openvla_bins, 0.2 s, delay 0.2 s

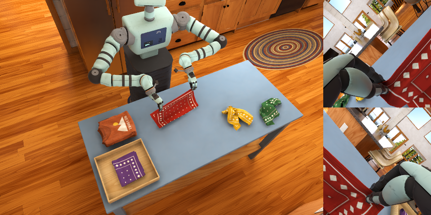R -6 8 1354, 17 75 64, 57 46 -68, 0, tips 12 32 106, 18 41 105, 3 40 106. L 211 -127 1454, 13 76 64, -48 -51 71, 0, tips 14 -33 105, 18 -43 106, 5 -40 106. Base. Camera 2098, 3 -57 -82

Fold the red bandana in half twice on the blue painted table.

135 132 119 133 125 131 0 128 128 128 128 128 128 128 128 128 135 133 119 133 125 130 0 128 128 128 128 128 128 128 128 128 128 128 128
